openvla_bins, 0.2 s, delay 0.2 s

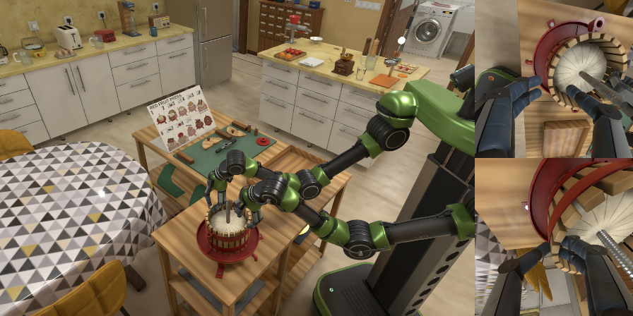R -100 203 1241, -17 94 31, 78 32 -54, 6, tips 0 -12 145, 12 11 146, -12 11 146. L 30 226 1117, -14 74 66, -74 -52 43, 37, tips 0 28 145, 12 -26 147, -12 -26 147. Base. Camera 1844, 2 -80 -60

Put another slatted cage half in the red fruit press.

129 129 127 128 128 128 0 128 128 128 128 128 128 128 128 128 128 128 128 128 128 128 76 128 128 128 128 128 128 128 128 128 128 128 128
